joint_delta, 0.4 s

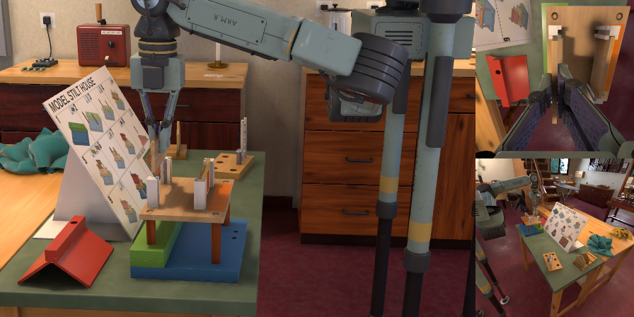R joints -88 107 71 101 69 104 77, 612 259 210, 1 -1 -100, -100 9 -1, 5. Torso joints 618. Base. Camera 485 1316 510, -1 -95 -30, -100 1 1

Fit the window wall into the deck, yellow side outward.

R499495504506504496498495 B500500500
